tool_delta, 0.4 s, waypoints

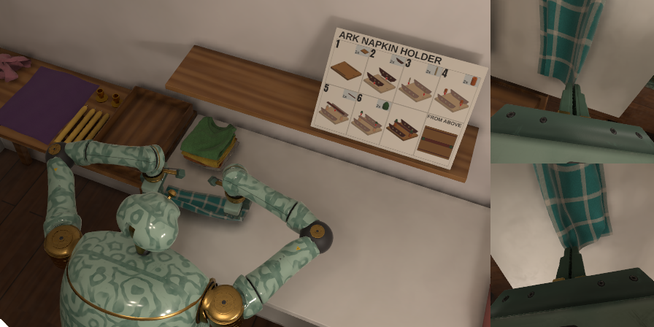R -16 1573 1044, 3 100 7, 32 -8 94, 2. L -272 1571 1119, 3 100 7, -30 8 -95, 3. Base. Camera 1648, 0 78 62, 100 -1 0

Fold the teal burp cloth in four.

R500535453502500499498 L501465453497500500501 B500500500
